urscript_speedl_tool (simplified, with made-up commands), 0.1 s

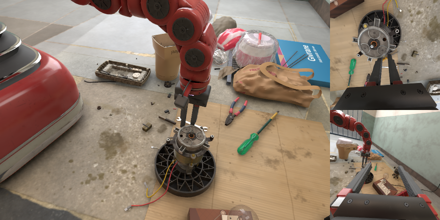R -110 183 0, 76 7 65, 65 -21 -73, 80. L 74 427 376, 0 100 0, -94 0 33, 15. Camera 572, 2 70 71, 100 -2 0

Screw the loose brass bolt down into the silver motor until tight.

right: speedl(in_tool([0.000, 0.000, 0.000, 0.00, 0.00, 0.00]), a=5)
right: rq_move(0)
left: speedl(in_tool([0.005, -0.008, -0.001, 0.01, -0.01, -1.91]), a=5)
left: rq_move(206)
